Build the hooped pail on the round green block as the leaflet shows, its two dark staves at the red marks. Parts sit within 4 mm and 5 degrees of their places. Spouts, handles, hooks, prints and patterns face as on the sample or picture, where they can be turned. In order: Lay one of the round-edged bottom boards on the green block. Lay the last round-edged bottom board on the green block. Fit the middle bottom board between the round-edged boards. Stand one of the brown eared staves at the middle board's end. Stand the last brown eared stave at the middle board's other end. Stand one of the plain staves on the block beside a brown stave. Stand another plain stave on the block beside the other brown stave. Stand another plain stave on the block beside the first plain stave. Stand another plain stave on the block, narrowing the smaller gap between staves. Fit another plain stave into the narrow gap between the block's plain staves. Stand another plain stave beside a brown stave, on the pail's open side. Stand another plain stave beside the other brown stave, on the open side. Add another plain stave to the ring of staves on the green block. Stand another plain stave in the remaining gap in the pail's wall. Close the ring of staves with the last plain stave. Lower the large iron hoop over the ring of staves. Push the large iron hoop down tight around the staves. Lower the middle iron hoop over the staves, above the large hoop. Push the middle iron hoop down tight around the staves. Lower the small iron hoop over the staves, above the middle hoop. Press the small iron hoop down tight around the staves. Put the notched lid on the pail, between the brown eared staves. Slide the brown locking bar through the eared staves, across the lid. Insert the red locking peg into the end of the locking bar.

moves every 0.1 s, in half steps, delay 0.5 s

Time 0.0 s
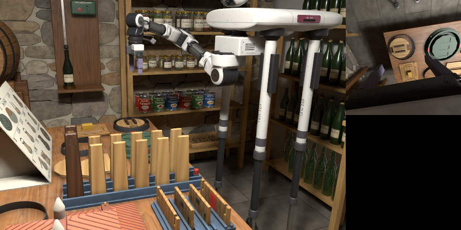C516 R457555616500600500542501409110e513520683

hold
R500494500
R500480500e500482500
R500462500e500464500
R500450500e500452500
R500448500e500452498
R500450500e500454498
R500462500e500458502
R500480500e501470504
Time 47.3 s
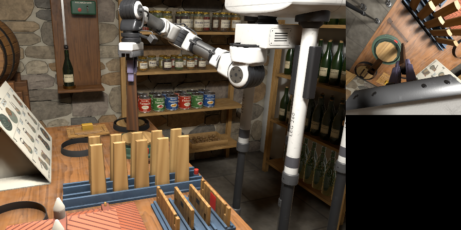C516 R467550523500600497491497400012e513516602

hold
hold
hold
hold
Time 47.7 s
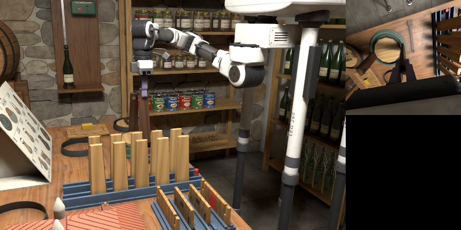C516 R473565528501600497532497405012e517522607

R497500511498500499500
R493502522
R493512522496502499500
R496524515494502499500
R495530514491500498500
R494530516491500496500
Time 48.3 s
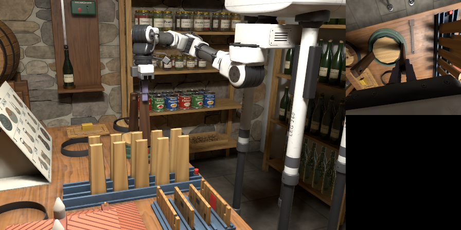C516 R473567528501600497534497406012e518522608

R495526514488500495500
R495518514491500496500
R498510509493500498500
hold
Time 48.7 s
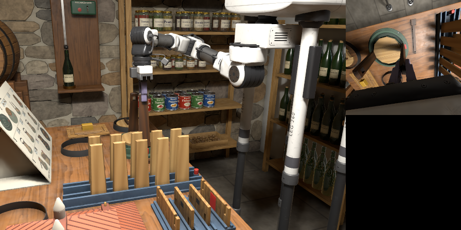C516 R472570533502600494533494406012e521527611

hold
hold
hold
R500500498500500500512
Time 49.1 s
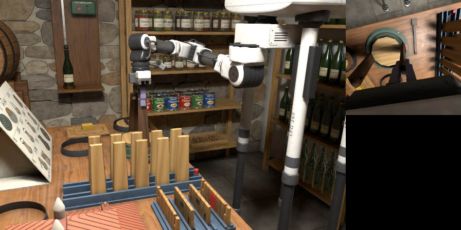C516 R470575536504599487533487407012e523533613

hold
hold
hold
R500496502
R499476504
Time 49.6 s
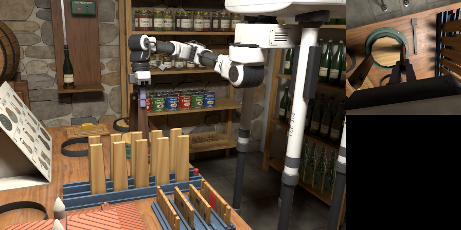C516 R470575536504599487533486407012e523533613

R499452504
R500438500
R503438487502500500508
R511462454504500501500
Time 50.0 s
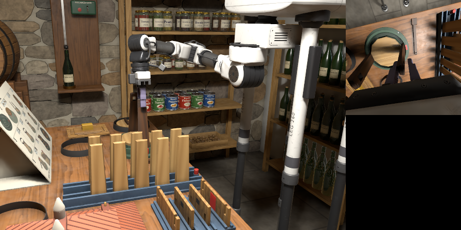C516 R470575536504599487533486407024e523533613

R522490421e459460465
R529510392507502502500e441462451
R532516379507502502500e427464435
R535518374507502502500e421462420
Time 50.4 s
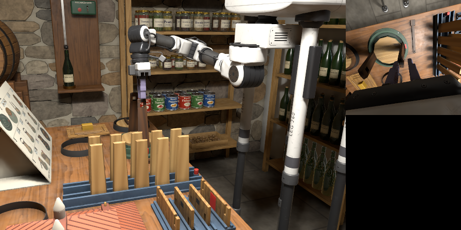C516 R471564535504599487533487407024e522527612

R535520374507502502500e421464410
R535518374507502502500e421466396
R536518376507502502500e428468388
R531518390505502503500e433494393
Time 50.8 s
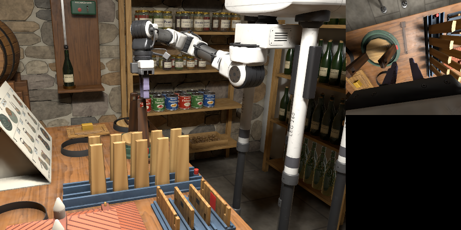C516 R476564516503600492533491406032e511519602

R527518409505502503500e440518407
R515520443e461524440
R506522474
R501516494500500500500
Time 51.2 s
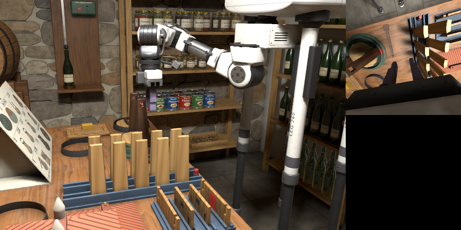C516 R483568490501600497531497405032e495512582

hold
hold
hold
hold
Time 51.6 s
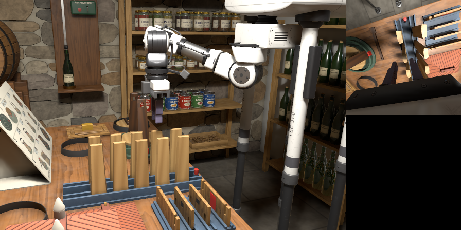C516 R486572477500600500530500405032e487515568

R500518500
R502536500500498500500
R502552500
R500552498
R500544500
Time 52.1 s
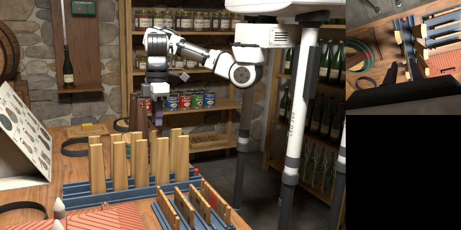C516 R487573477500600500530500405032e486515568

R500532500
R500516500500500502500
hold
hold
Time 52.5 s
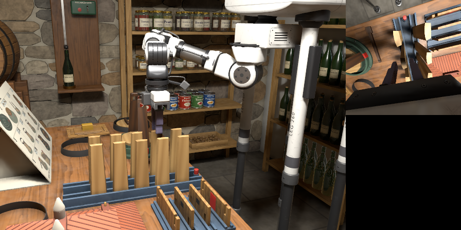C516 R487581477500600500531500405032e485519567

R500500500500500500468
hold
hold
hold
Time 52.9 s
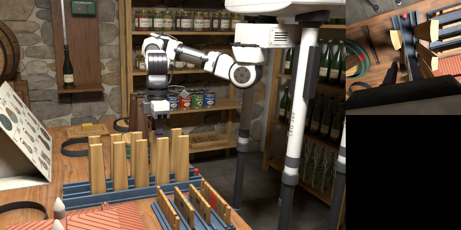C516 R487586477499600500531500405032e484521567

hold
hold
hold
hold
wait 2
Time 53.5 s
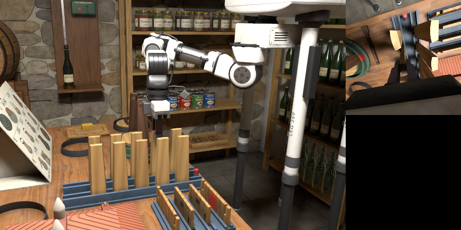C516 R487586477499600500531500405013e484521567

R500476500
R500450500
R500418500500502500500
R500398502500506500500
R499380506500508500500
R502376518502510500500
R507386546502512500500
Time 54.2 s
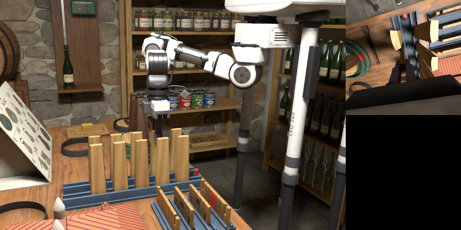C516 R487583477499600500531500405012e485519567

R513408577502514500500
R516446607502514500500
R516482626502516500500e570514611
R518508634501516498500e580530616
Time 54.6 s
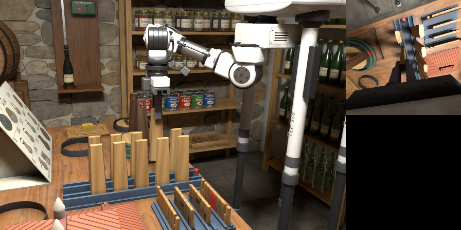C516 R487562478499600500527500404012e489509568

R518516634501514498500
R518520634502514500500e600538607
R516522634502514500500e623524600
R506522636502516500500e644504586
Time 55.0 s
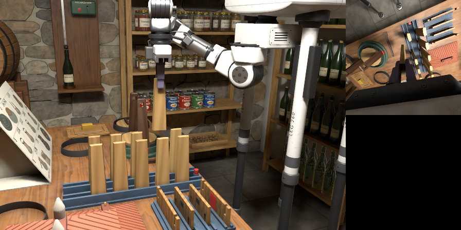C516 R489546494499600501518501402012e500506585

R496522635502516500500e636510568
R476520629502514501500e620502545
R458520623502514501500e591506529
R433520615502514500500e549512517
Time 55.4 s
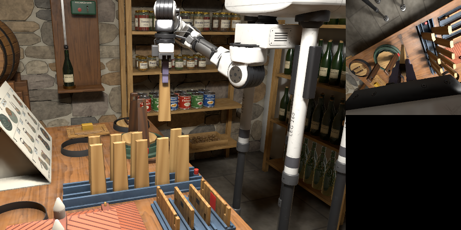C516 R493549521499600502508502400012e521513607

R418524604502514500500e511522510
R415546589502512501500e487530505
R423568572502512501500
R445588546502512501500
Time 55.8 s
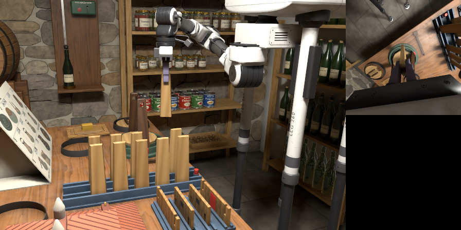C516 R491553548500600503498503400012e546514617

R469592524502510501500
R487572507
R496544501
R500520498
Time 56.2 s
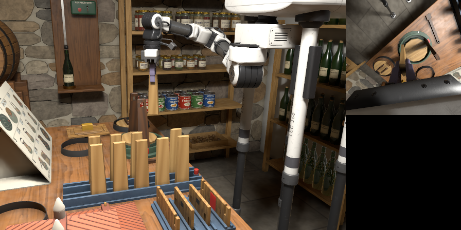C516 R475559568500600503488503401012e546520619

hold
hold
hold
hold
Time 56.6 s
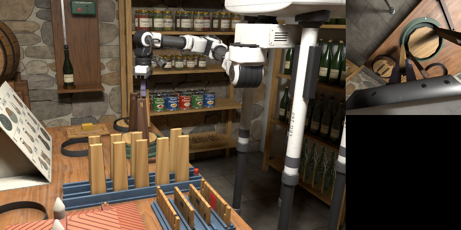C516 R469575573500600504483504402012e544527620

R497500488500502500500
R493502479
R492512477502502500500
R496524484506500499500
R499530488508500498500
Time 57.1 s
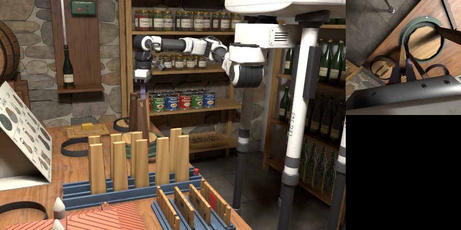C516 R469577573500600504483504402012e544528621

R497532488510500498500
R497526486512500497500
R497520488512500497500
R500510492
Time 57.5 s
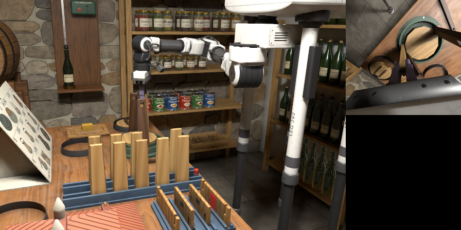C516 R468579569500600506481506402012e540527619

hold
hold
R500502500498500500500
hold
